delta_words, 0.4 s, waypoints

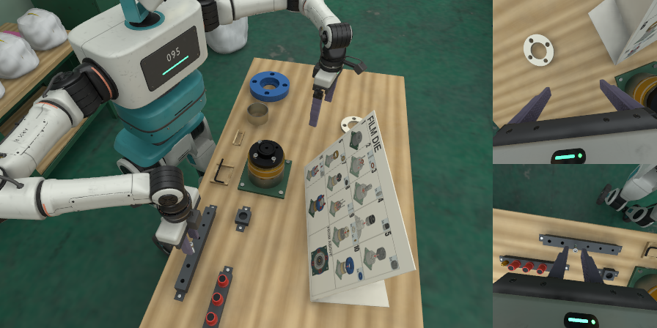R -160 734 320, 0 100 0, 25 0 97, 32. L 228 696 761, 0 100 0, -50 0 -87, 124. Base. Camera 824, -2 79 61, 100 3 0

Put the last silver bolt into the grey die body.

R right 2 down 12 tipaway 0 close 32 L up 1 tipaway 1 B500500500
